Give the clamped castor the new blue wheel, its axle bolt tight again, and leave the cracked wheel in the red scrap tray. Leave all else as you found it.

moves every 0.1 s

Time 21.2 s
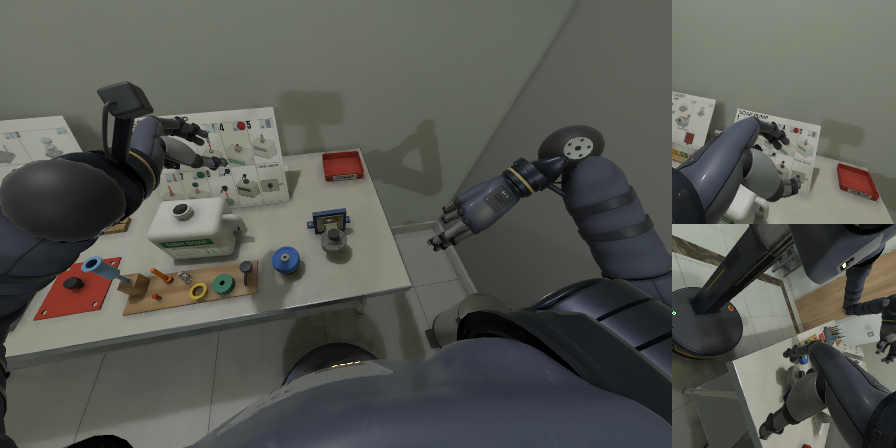C555 R565603319478594526423500436096t515488623i524605624m506606625r490540566l479539560e625591264 L447564334540569561565526429052t515487624i524419626m506419625r490460566l479461560e378578260 E484555

L538528501491511512500e517502526
L538529501491511512500e519503526
L538530500491511511500e521503525
L538529500491511511500
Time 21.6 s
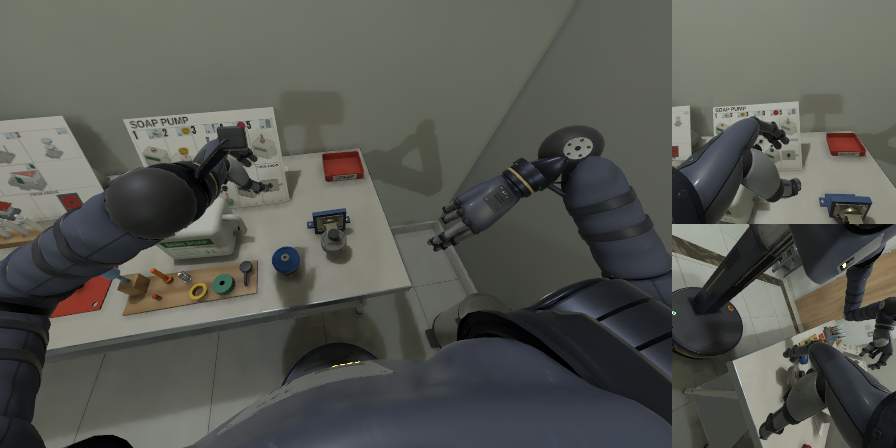C555 R565603319478594526423500436096t515488623i524605624m506606625r490540566l479539560e625591264 L464577333535582544548525416054t515488625i524419626m506419625r490460566l478461560e387579271 E484555

L538529500491511511500
L538529500491511511500
L538529501492511511500
L538529501492511511500e529500522
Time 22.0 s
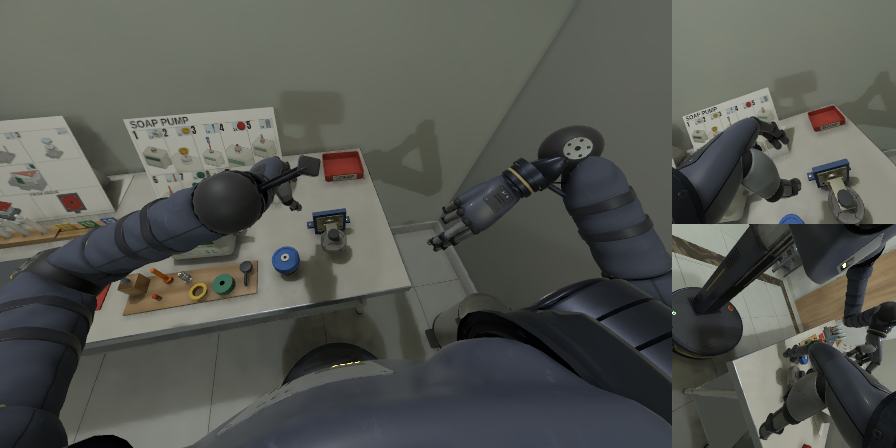C555 R565603319478594526423500436096t515488623i524605624m506606625r490540566l479539560e625591264 L478589333527591530531521407054t515488625i524419626m506419625r490460566l478461560e399581282 E484555

L538529500491511511500e530498522
L538529500491511511500
L534530500492511511500
L529531500492511510500
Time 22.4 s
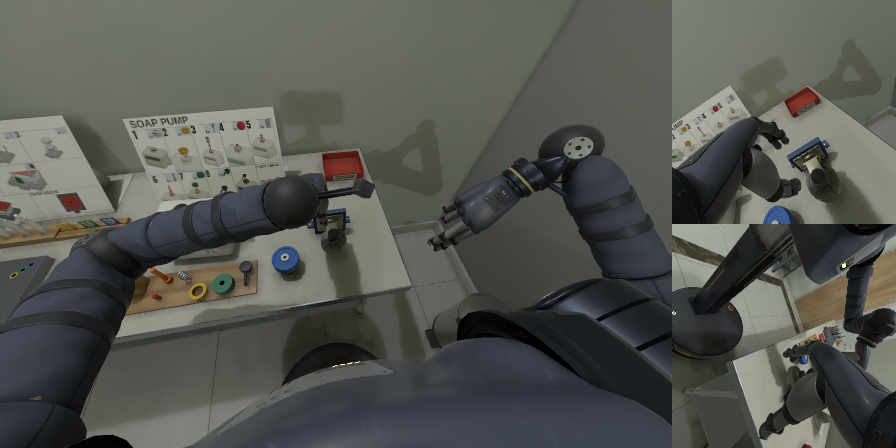C555 R565603319478594526423500436096t515488623i524605624m506606625r490540566l479539560e624591264 L495604332513598512510511401054t515488625i524419626m506419625r490460566l478461560e412581290 E484555

L519531500492510510500
L510529501493509509500
L504523501494507507500
L501516500496507505500e500498501
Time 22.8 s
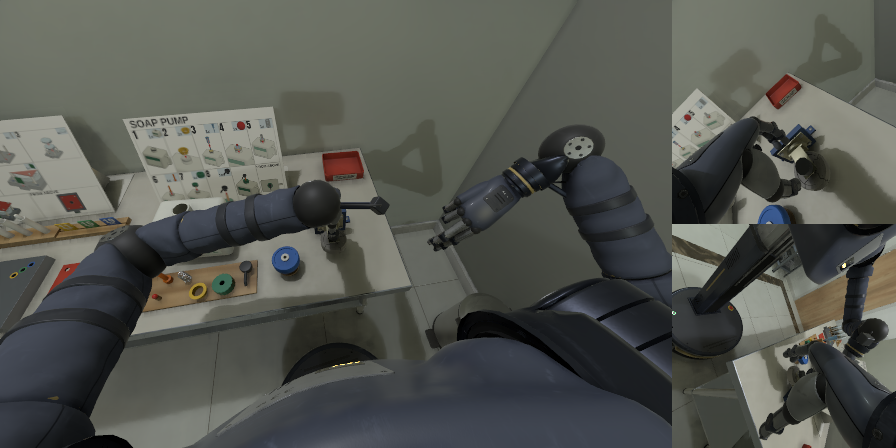C555 R565603319478594526423500436096t515488623i524605624m506606625r490540566l479539560e625591264 L499615332501600501497501400054t515488625i524419626m506419625r490460566l478461560e419582293 E484555

L500508500498517502500e488493498
L499502500500528500500
L498500499500541500500
L499499500500550500500
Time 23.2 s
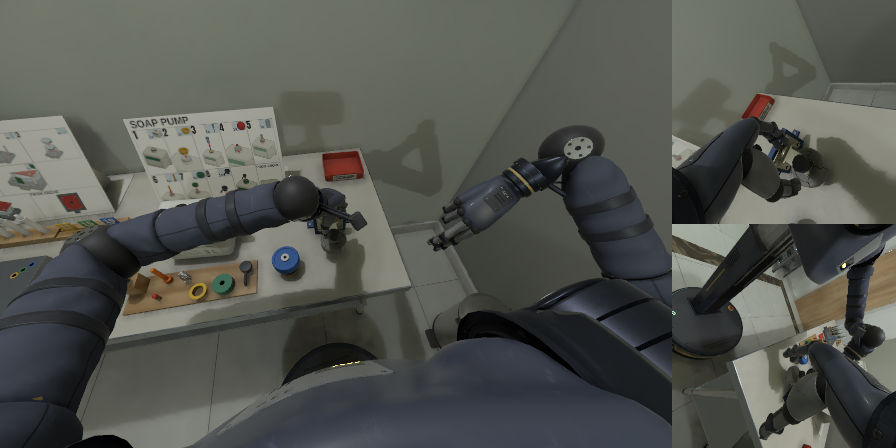C555 R565603319478594526423500436096t515488623i524605624m506606625r490540566l479539560e625591264 L499617332498600499450499413054t515488625i524419626m506419625r490460566l478461560e411579291 E484555

L499498501500550499500e476478495
L500498500500546498500
L500498500500543498500e493473504
L500499500500542499500e502477508
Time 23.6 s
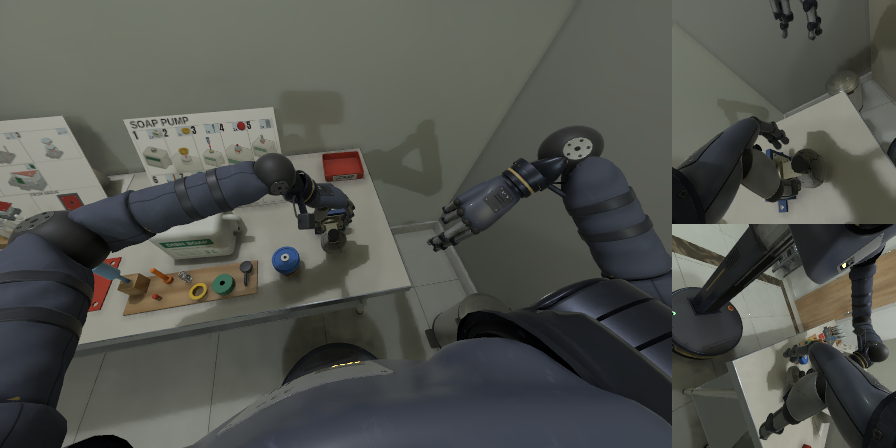C555 R565603319478594526423500436096t515488623i524605624m506606625r490540566l479539560e625591264 L499617332499600500407499464054t515488625i524419626m506419625r490460566l478461560e404570290 E484555

L500498501500541499500
L500499501499544499500
L500499501500547499500
L500500500500551499500
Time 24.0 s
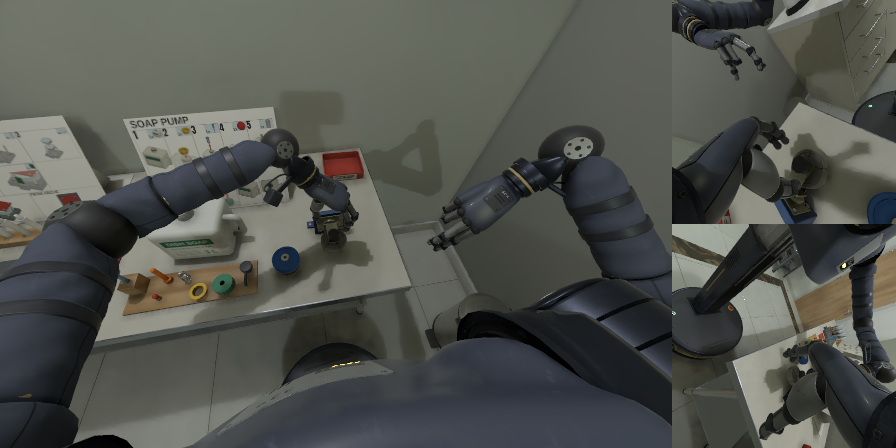C555 R565603319478594526423500436096t515488623i524605624m506606625r490540566l479539560e625591264 L499617332500600500405500531054t515488625i524419626m506419625r490460566l478461560e412569295 E484555

L501500499500554500500e546495518
L501500499500555500500
L500500500500555501500e554480515
L500500500501555501500
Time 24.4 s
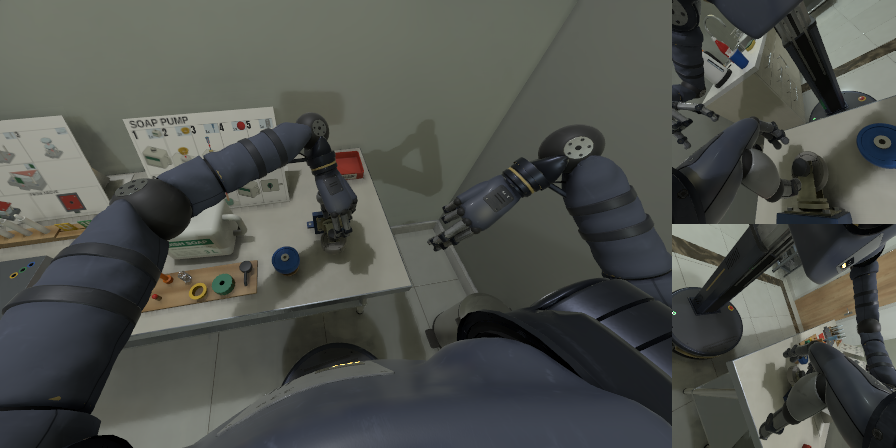C555 R565603319478594526423500436096t515488623i524605624m506606625r490540566l479539560e625591264 L499617332501600500458500591054t515488625i524419626m506419625r490460566l478461560e433566302 E484555

L500499501501555501500e554483506
L499500500500547501500
L499499501501535501500
L499500501501521501500
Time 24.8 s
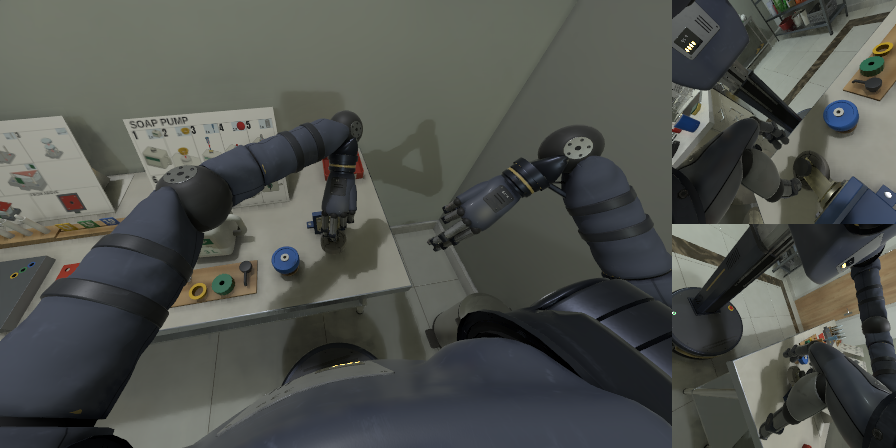C555 R565603319478594526423500436096t515488623i524605624m506606625r490540566l479539560e624591264 L499617332501600500518500598054t515488625i524419626m506419625r490460566l478461560e450561303 E484555

hold
L499500500
hold
hold
L500508500t500494500i500505500m500505500
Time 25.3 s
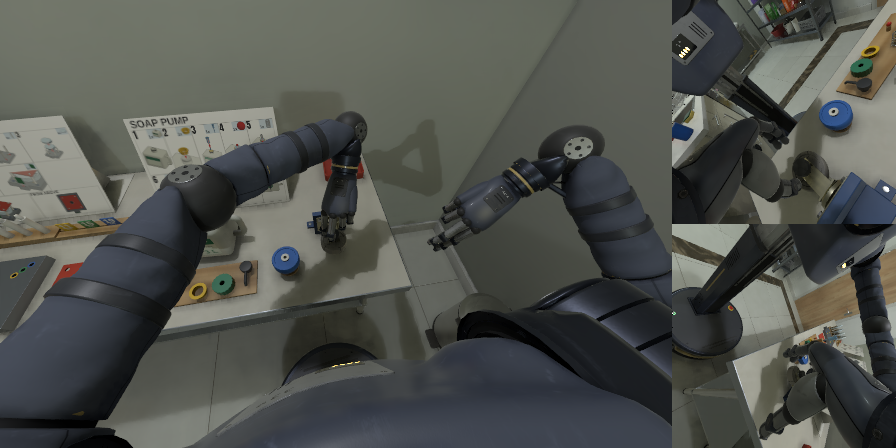C555 R565603319478594526423500436096t515488623i524605624m506606625r490540566l479539560e625591264 L499617332500600500521500598054t515488625i524419626m506419625r490460566l478461560e452560303 E484555

L499516501
L500520501i500505500
L500521501500501500500t500494499l500500499
L500519500t501484497i499508499m500507499r500500497l501500498e505506498
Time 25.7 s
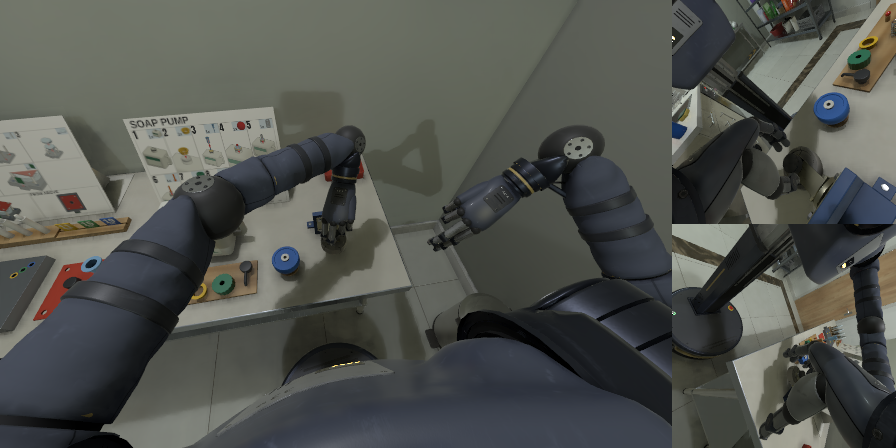C555 R565603319478594526423500436096t515488623i524605624m506606625r490540566l479539560e625591264 L499626333500600500522500598041t515480624i524424626m506424625r490460566l478461560e454565302 E484555

L500516500t500501500i500501500m500501500r501500500l501500500
L500509500t500505501r500500501
Lt500509501l500500501
Lt500504500
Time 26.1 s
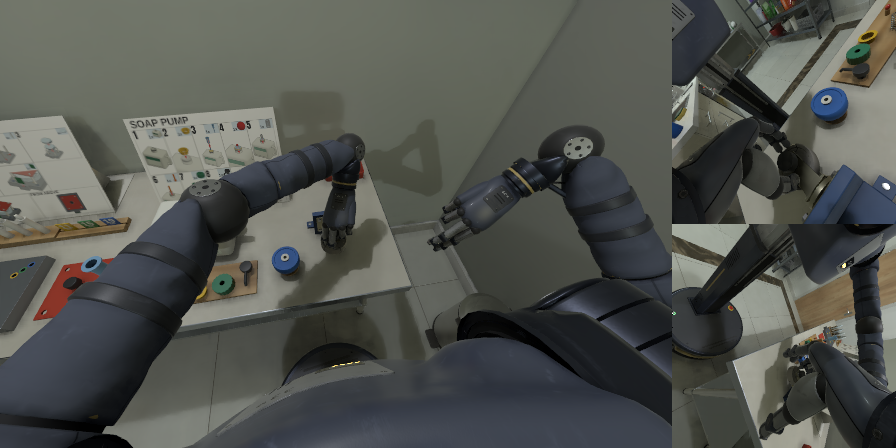C555 R565603319478594526423500436096t515488623i524605624m506606625r490540566l479539560e625591264 L499629333500600500522500598042t515482624i524425626m506425625r490460566l479461560e456566302 E484555

L499500500t500501500
hold
hold
L500500500
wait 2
L501500500500499500500t500494500i500505500m500504500
hold
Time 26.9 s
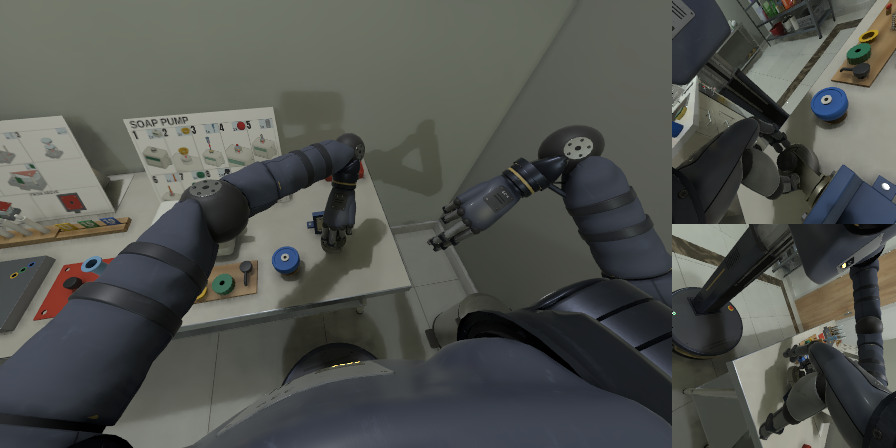C555 R565603319478594526423500436096t515488623i524605624m506606625r490540566l479539560e625591264 L499629333500600500521500598037t515480625i524427626m506427625r490460566l479461560e456566302 E484555

L501500500500498500500i500506500m500504500
L501500500500497500500t500495500i500506500m500504500
L500500500500495500500t500496500i500506500m500504501
L500499499500492500500t500495500i500506500m500504501
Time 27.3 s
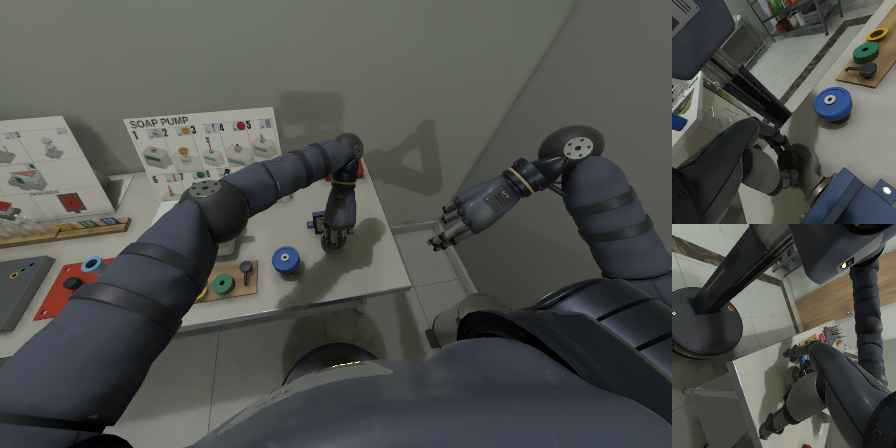C555 R565603319478594526423500436096t515488623i524605624m506606625r490540566l479539560e625591264 L499629333500600500517500599028t515475625i524433626m506431625r490460566l479461560e455567302 E484555

L500499500500485500500t500500499i500500499m500505500
L499500500500478500500m500506499
L500500500500472500500t501492498i499506498m500504498r500500499
L500500500500467500500t502478494i498514497m500510496r500500497l500500498e469504500
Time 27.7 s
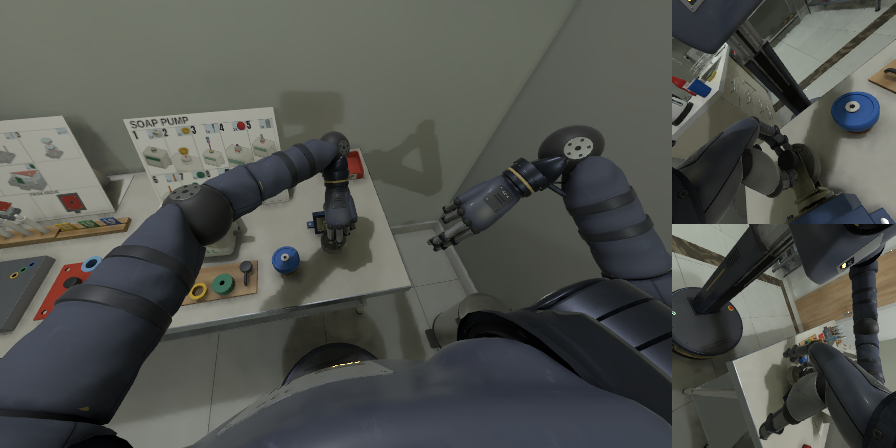C555 R565603319478594526423500436096t515488623i524605624m506606625r490540566l479539560e625591264 L499629333499600500480500598025t514474624i524434625m506434625r490460566l479461560e448569302 E484555

L499500501500466500500t504466488i497519495m499515493l501500497
L499500501500466499500t506463485i497520493m499517492r500500497
L500500501501459499500t510464485m499518492r500500497l501499497
L501500501501451500500r500500497e447505488
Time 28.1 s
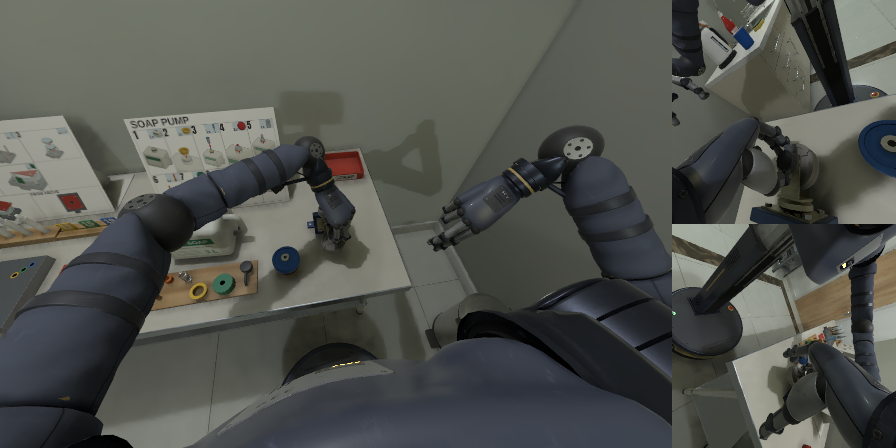C555 R565603319478594526423500436096t515488623i524605624m506606625r490540566l479539560e625591264 L499629333499600500430500571020t506471623i526437625m506434625r490460562l479461556e432572300 E484555

L501500502501447500500t516466486m500519492r500500497l500500498
L501500502501446499500t517465486r500500497l500500498
L500500502501451499500e459494485
L499500500500457499500t512464484i495520492m499517492r500499497l500499498
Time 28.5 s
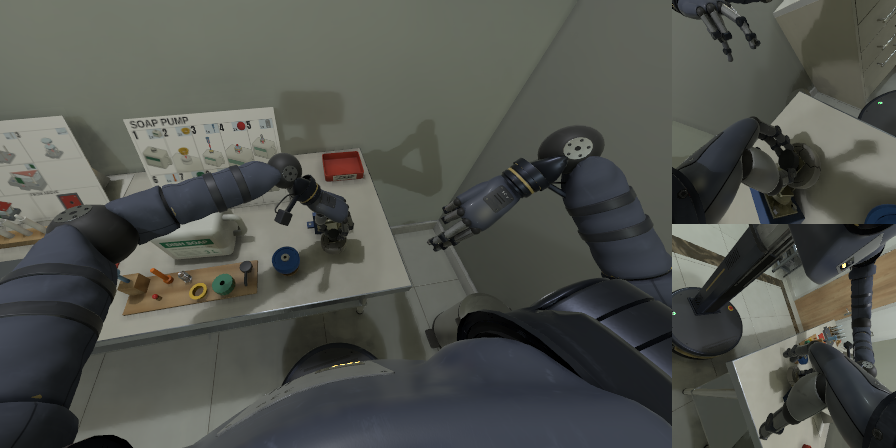C555 R565603319478594526423500436096t515488623i524605624m506606625r490540566l479539560e625591264 L499629333500600500400500504022t515472624i526435625m506435625r490460559l479460554e412571294 E484555

L500501499500461500500e479491492
L500501499500463500500
L500501499500464500500t508464484i494521492r500499499l500499498
L500501499500463500500e497504497
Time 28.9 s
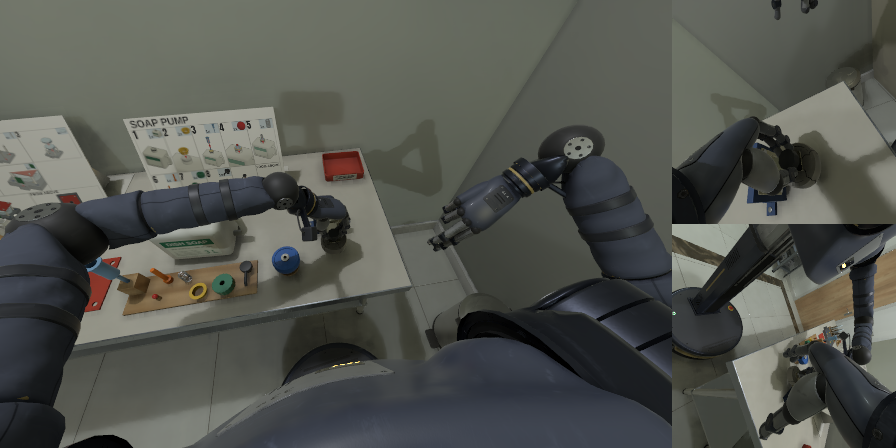C555 R565603319478594526423500436096t515488623i524605624m506606625r490540566l479539560e625591264 L499629333500600499413500451022t516472624i526435626m505435625r490459557l478459552e405567291 E484555

L501501499501461501500
L501501499501460501500i495523492m500515493r499499499
L501501500501455500500
L501501500500450501500t505465484r500498499l500499500
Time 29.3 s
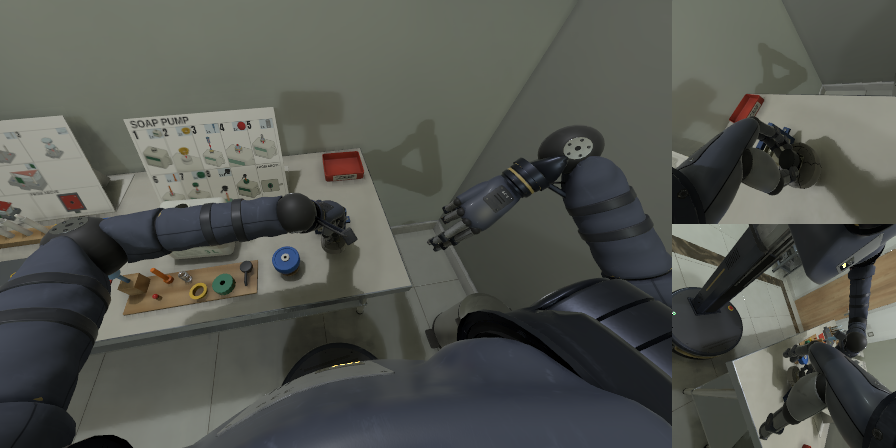C555 R565603319478594526423500436096t515488623i524605624m506606625r490540566l479539560e625591264 L499629333501600499460500408022t518472624i524434626m505436625r490458556l478459551e408575291 E484555

L501501501500447501500e539522509
L501501501500446501500
L501501501500446501500e550519508
L501501501500446502500e552509510
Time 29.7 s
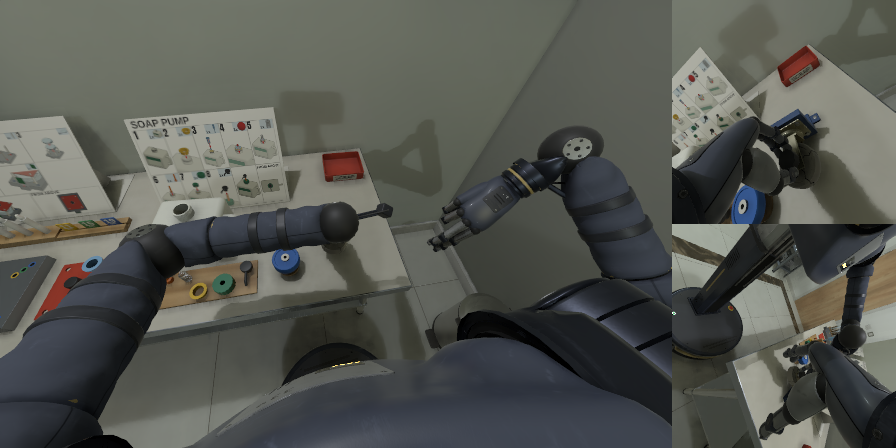C555 R565603319478594526423500436096t515488623i524605624m506606625r490540566l479539560e625591264 L499629333502600500538499407022t517472624i523434626m505436625r490457556l478458551e425584294 E484555

L501501501500446502500e549492513
L501501501500447502500t503464484m501513494e545471517
L500501502500455502500e537463516
L500501502499467501500e527471510
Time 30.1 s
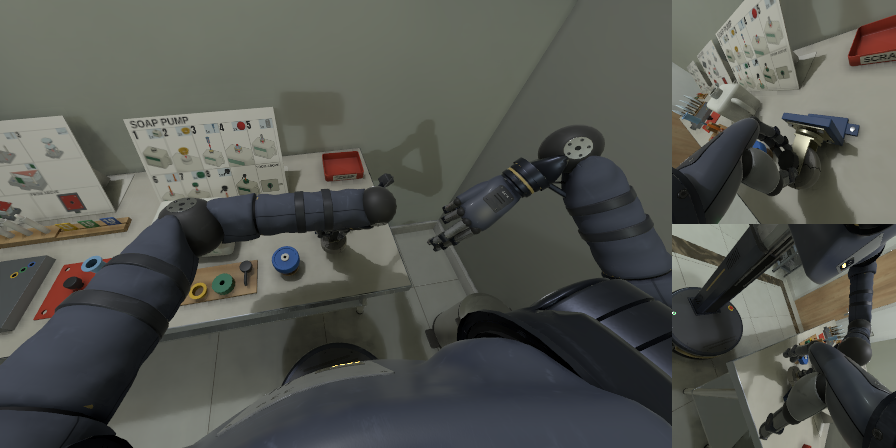C555 R565603319478594526423500436096t515488623i524605624m506606625r490540566l479539560e624591264 L499629333500600501589500454022t515472624i523435626m505436625r490457556l478458551e443575301 E484555

L499500502499480501500e515484504
hold
hold
L499501501500500500500
hold
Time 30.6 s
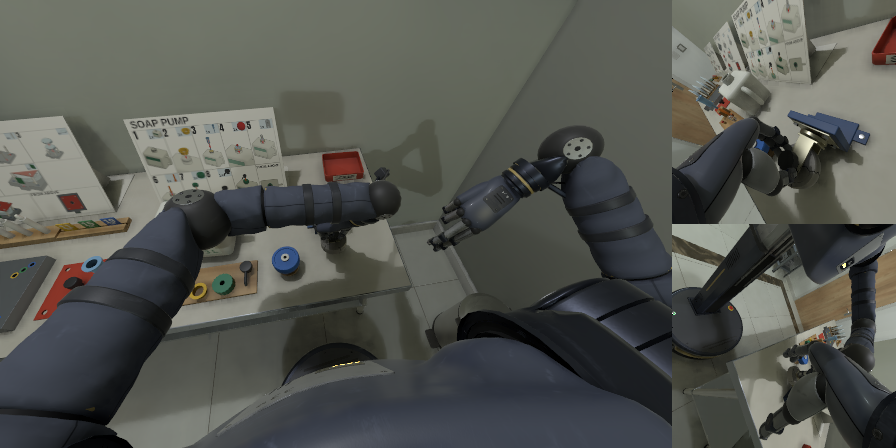C555 R565603319478594526423500436096t515488623i524605624m506606625r490540566l479539560e624591264 L499629333501600500594500465022t515472624i523435626m505435625r490457556l478458551e447571302 E484555

Lt505468487i497521492m500513494
Lt502485496i499510497m500506498
L499501501500501501500t500501500i500499500m500499500
L499501501500503501500t500502500i500498500m501498500
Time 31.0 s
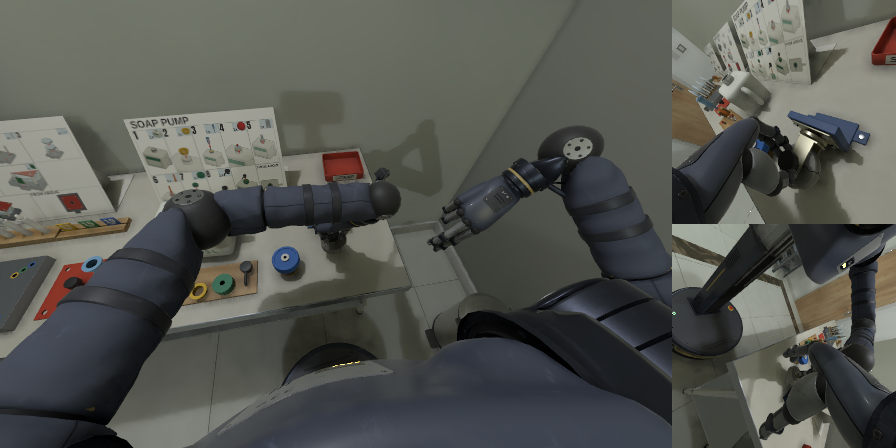C555 R565603319478594526423500436096t515488623i524605624m506606625r490540566l479539560e625591264 L499629333500600500594500465024t515474624i524434626m504435625r490457556l478458551e447571302 E484555

L499501501499505500500t500502500i499497500m500497500
L499500500499514500500t500503500i499496500m500496500
L499500500500525500500t500506500i500493500m500492500r500501502l500501501e482499500
L500500500500537500500t500506500m501495500r500502506l501502505e472507497
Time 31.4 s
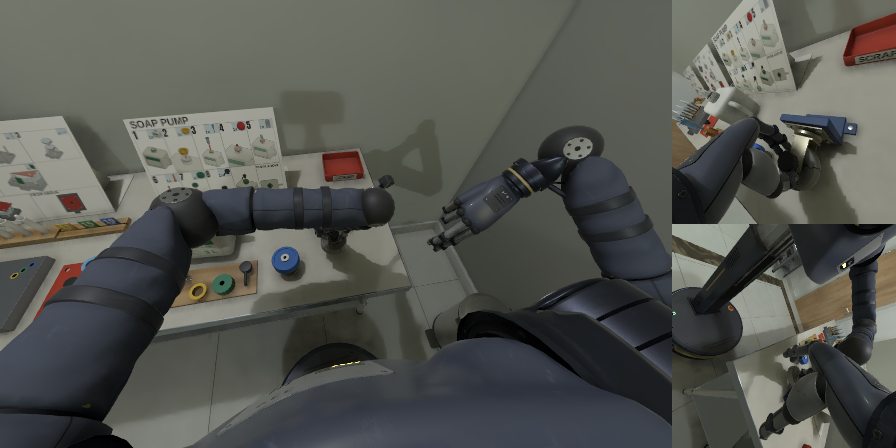C555 R565603319478594526423500436096t515488623i524605624m506606625r490540566l479539560e624591264 L499629333500600500580500440036t514479624i523428626m505428625r490457557l478458551e443570302 E484555

L500500499500548500500t501503500i501497500r500502504l501503505e462514493
L500500500500553500500t501500500r500503504l500501504e455508491
L499500500501554500500m501500500r500502504l500500503e452499490
L499500500501554499500t500499500l500500503
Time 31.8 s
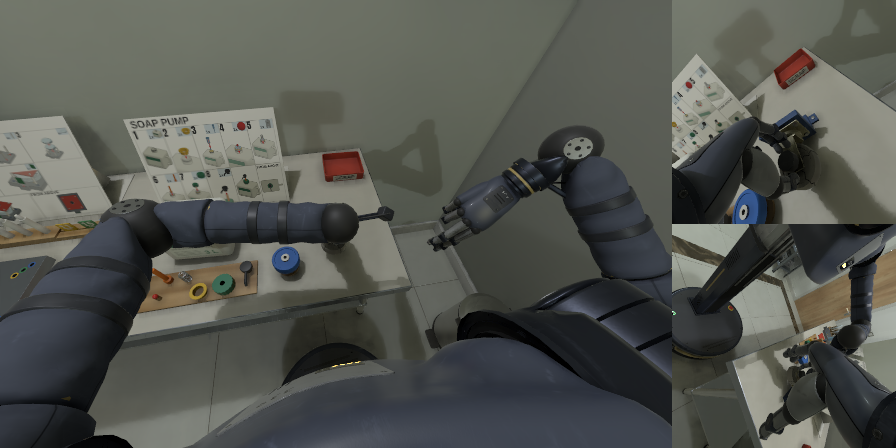C555 R565603319478594526423500436096t515488623i524605624m506606625r490540566l479539560e625591264 L499629333499600500513500401039t515480624i524426626m506427625r490461563l478460557e425573298 E484555

L500500500500554499500
L500499500500554500500r500500502e462478490
L500500500499553500500l501500501
L500499500499547499500r500499501
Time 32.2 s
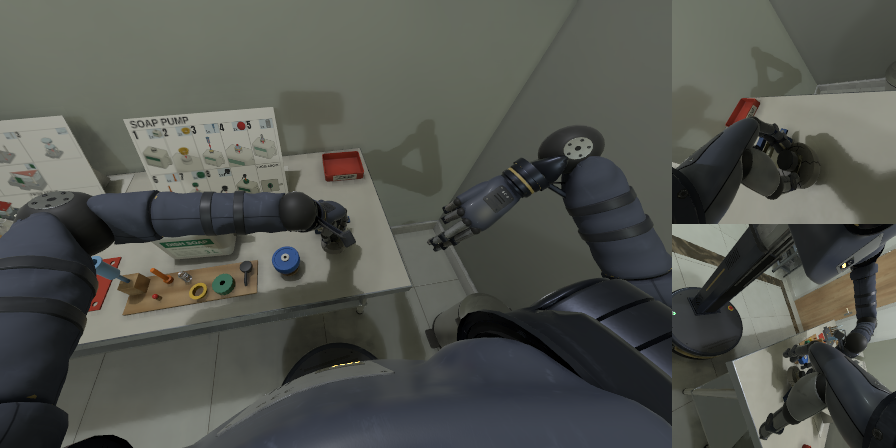C555 R565603319478594526423500436096t515488623i524605624m506606625r490540566l479539560e625591264 L499629333498600500446499416038t515480624i524426626m506427625r490461565l478461559e409564294 E484555

L500499501500538498500r500499501e489477498
L500500501500533498500
L499499501499531499500
L499499501499531500500
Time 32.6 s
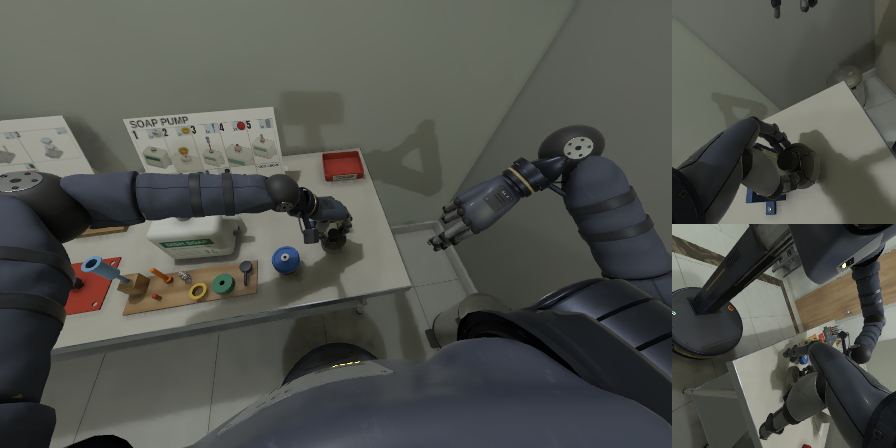C555 R565603319478594526423500436096t515488623i524605624m506606625r490540566l479539560e625591264 L499629333499600500408499460038t515480624i524426626m506427625r490460566l479460559e407556294 E484555

L500499502500530500500e504518500
L501500501500530499500e505534498
L500500500500535499500e512542498
L500500500500542500500e524538502
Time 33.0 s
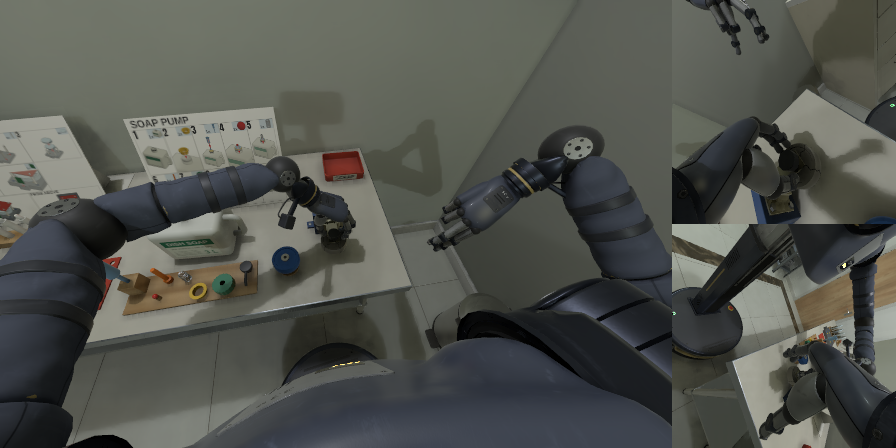C555 R565603319478594526423500436096t515488623i524605624m506606625r490540566l479539560e625591264 L499629333500600500400500509038t515480624i524426626m506427625r490460566l479460559e410568294 E484555

L500501500500548500500
L501501500500552500500
L501500500501554500500
L500499500501554501500e557488516
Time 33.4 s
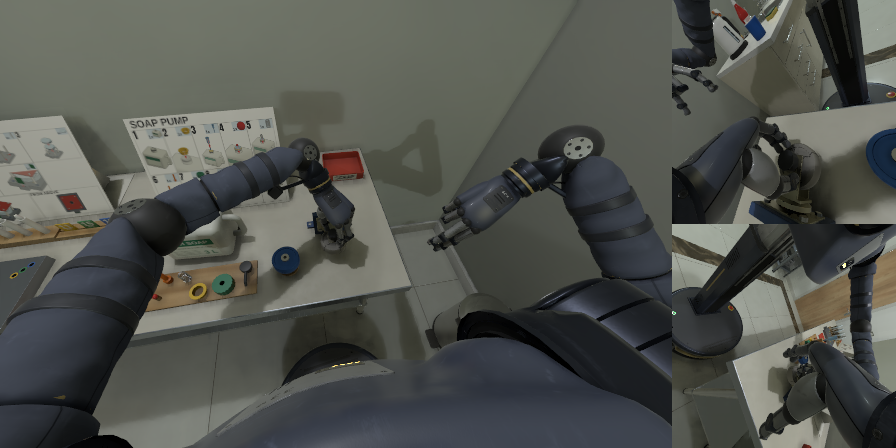C555 R565603319478594526423500436096t515488623i524605624m506606625r490540566l479539560e625591264 L499629333501600500428501569038t515480624i524426626m506427625r490460566l479460559e428573299 E484555

L500499501501555501500
L500499501501555501500
L500500500501550502500
L499500501501539502500
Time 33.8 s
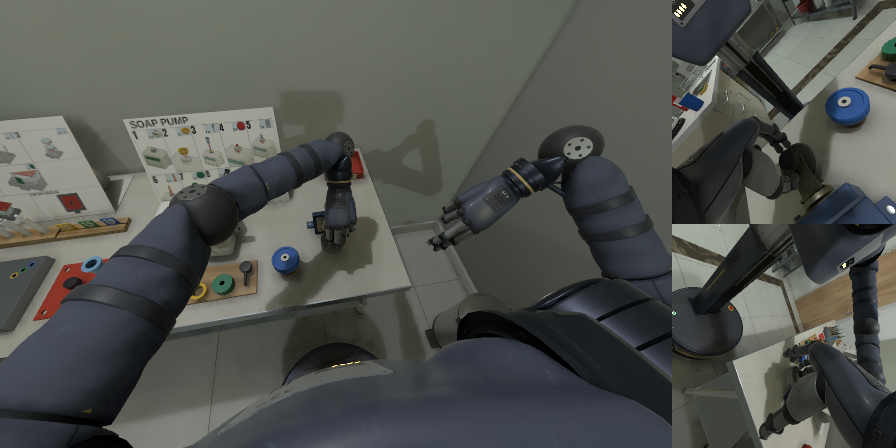C555 R565603319478594526423500436096t515488623i524605624m506606625r490540566l479539560e624591264 L500629332501600499506501600038t515480624i524426626m506427625r490460566l479460559e451569302 E484555

L498499501501525502500e521491500
L498499501501512501500
hold
hold
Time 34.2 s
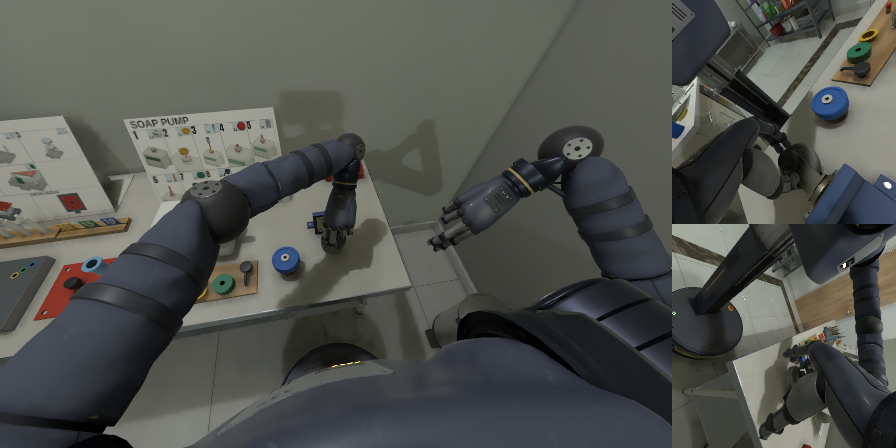C555 R565603319478594526423500436096t515488623i524605624m506606625r490540566l479539560e625591264 L499629333501600500522500598038t515480624i524426626m506427625r490460566l479460559e456567302 E484555

hold
L500500500500499501500t500495500i500507499m500505500
hold
L500500500500499500500t500495500i500506500m500505500
L500500500500498500500t500496500i500504500m500505500
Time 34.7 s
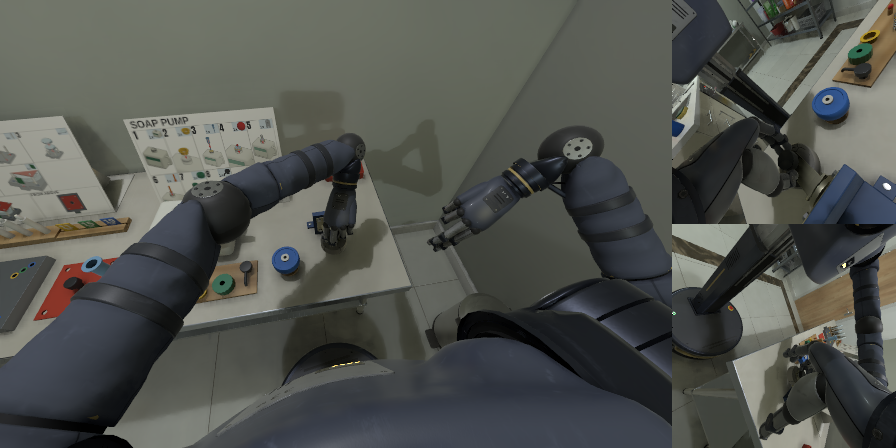C555 R565603319478594526423500436096t515488623i524605624m506606625r490540566l479539560e624591264 L499629333500600500521500598029t515476624i524432625m506431625r490460566l479460559e456567302 E484555

L500500500500497500500t500496500i500499500m500505500
L500500500501494500500t500500499i499501500m500501500
L500500500501484500500t500494498i499504499m500503498r500500499
L499500500500472500500t501489497i499508498m500505497r500500497l500500497
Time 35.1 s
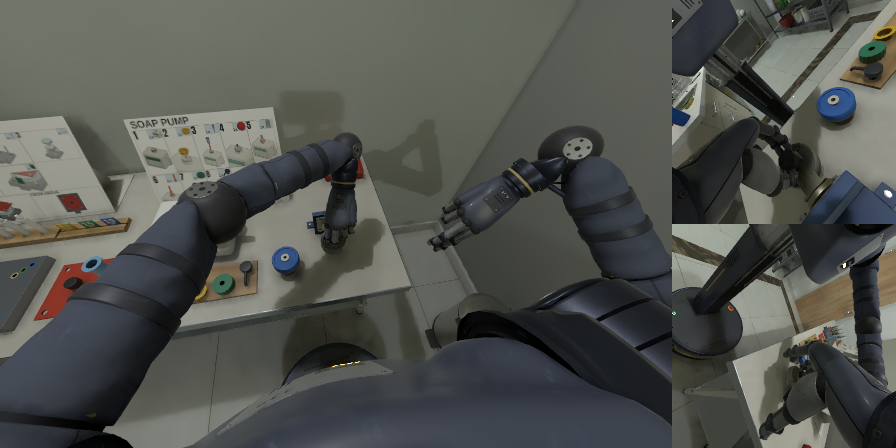C555 R565603319478594526423500436096t515488623i524605624m506606625r490540566l479539560e624591264 L499629333500600500508500600027t515474624i524433626m507433626r490460566l479460559e453568302 E484555

L499500500500459500500t501488498e463507500
L499500501500450500500t502489498r500500497
L499500500500447499500t503487497i499507498m499505498r500500497l501500498e443510493
L499500500500446499500t503486496i498508498m499507498l501499498
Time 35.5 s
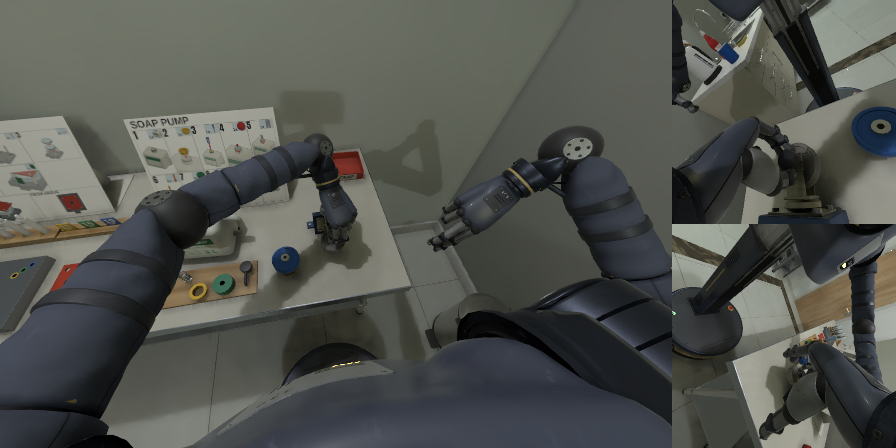C555 R565603319478594526423500436096t515488623i524605624m506606625r490540566l479539560e625591264 L499629333499600500443499582024t514473624i524434625m507434625r491460562l479460556e434571301 E484555

L499500500500445499500t503484496i498509498r500500497l501499498
L500500500500446499500t503485496r500500497l500500498e448502483
L500500500500450499500l500500498
L500500500501455500500r499499497l500500498
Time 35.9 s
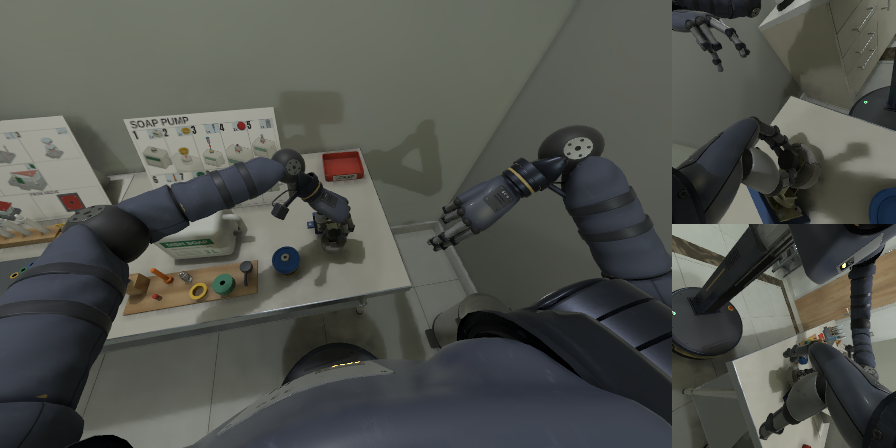C555 R565603319478594526423500436096t515488623i524605624m506606625r490540566l479539560e625591264 L499629333499600500401499517024t515473624i524434625m506434625r491460559l479460553e413572294 E484555

L500500500501459500500
L500500500500461499500e483494493
L500500500500463499500r500499499l500499499
L500500499500463500500
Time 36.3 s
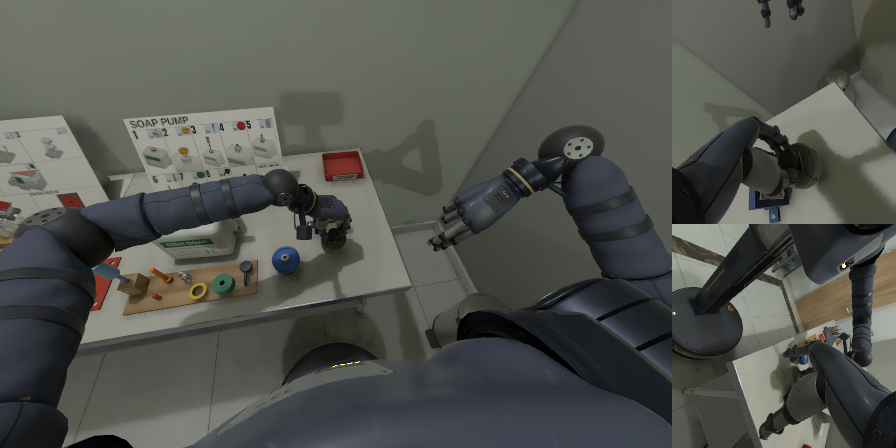C555 R565603319478594526423500436096t515488623i524605624m506606625r490540566l479539560e625591264 L499629333500600500409500460024t515473624i524434625m506434625r490459557l479459552e405569291 E484555

L500501500500461500500
L501501500500459500500r500498499
L501500500500455500500
L500500501500449500500
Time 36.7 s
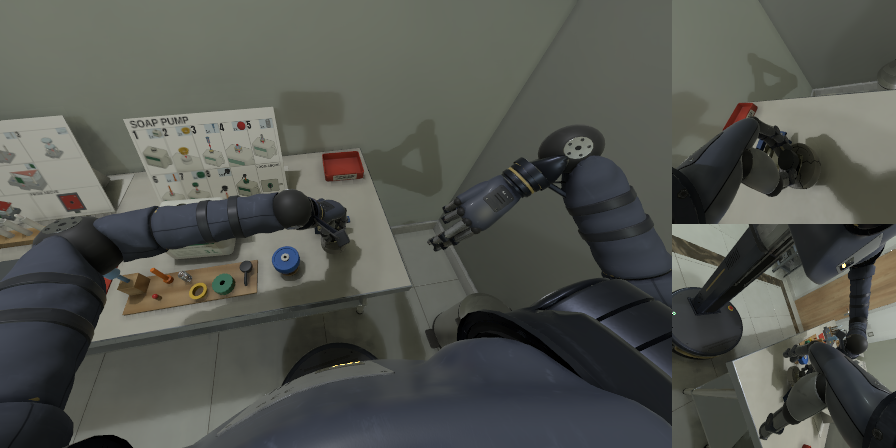C555 R565603319478594526423500436096t515488623i524605624m506606625r490540566l479539560e625591264 L499629333500600500448500414024t515473624i524434625m506434625r490457556l478458551e408575291 E484555

L500500501500446501500
L501500501500445501500e546520510
L501500501500445501500
L500500500500445501500e552509509
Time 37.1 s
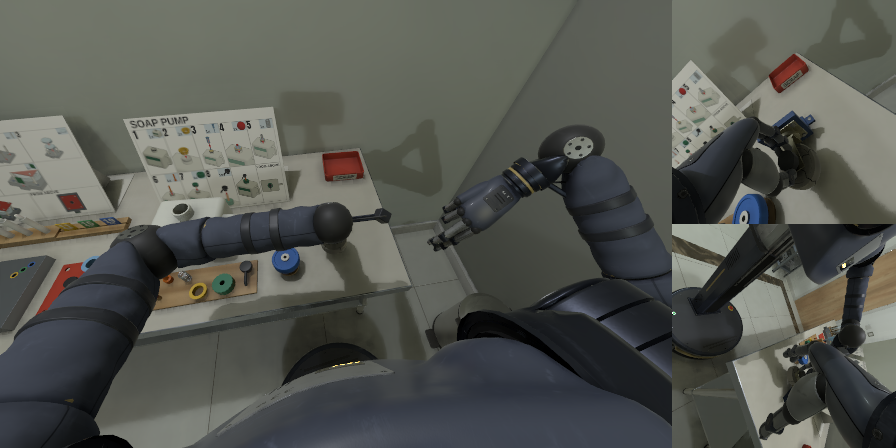C555 R565603319478594526423500436096t515488623i524605624m506606625r490540566l479539560e625591264 L499629333501600500526500403024t514474624i524435625m506435625r490457556l478458551e425585294 E484555

L500500500499444501500e550491513
L501500500499445501500e546467519
L500500500499454502500e537458518
L500500500499466502500e527467511
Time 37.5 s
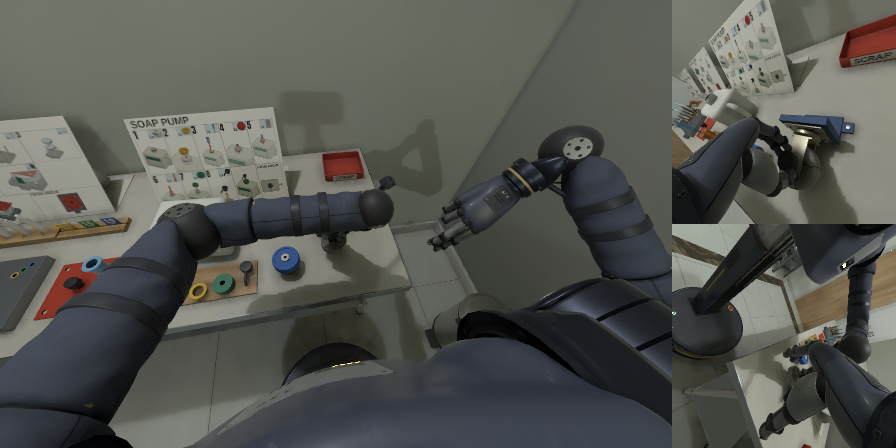C555 R565603319478594526423500436096t515488623i524605624m506606625r490540566l479539560e625591264 L499629333501600501586500449024t513474624i524435625m506435625r490457556l478458551e443575300 E484555

L500499500499480501500e516482505
L500500500499492500500
hold
hold
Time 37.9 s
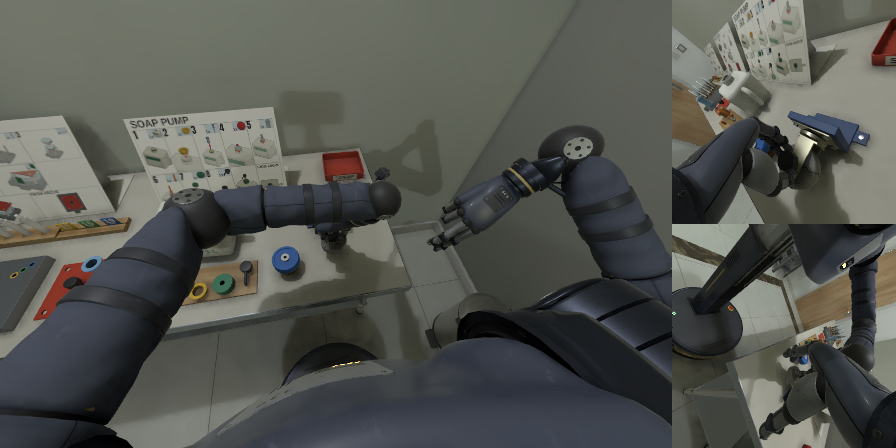C555 R565603319478594526423500436096t515488623i524605624m506606625r490540566l479539560e625591264 L499629333500600501594500465024t513474624i524435625m506434625r490457556l478458551e447570302 E484555

Lt505485496i499507498m500505498
L500500500499501500500t502493499i500503499m500502499
L500500500500503500500t500501500i500499500m500499500
L500500501500507500500t499502500i500499500m500498500
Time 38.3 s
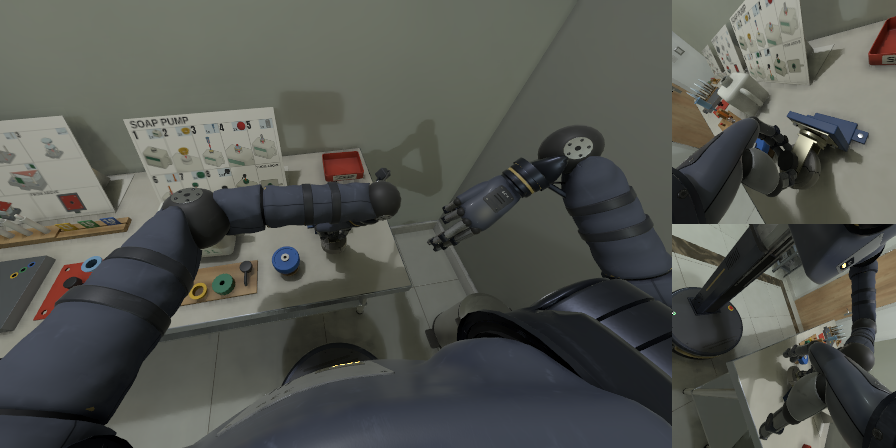C555 R565603319478594526423500436096t515488623i524605624m506606625r490540566l479539560e625591264 L499629333500600501592500462026t514475624i524433625m506433625r490457556l478458551e447570302 E484555

L500500501500517500500t500503500i500497500m500497500
L500500500499528500500t500504500i500496500m500496500e480502499
L499500499499541500500t501505500i500494500m500495500r500501502l500501502e468509496
L499501499500550500500t501503500r500502506l500501503e458514492
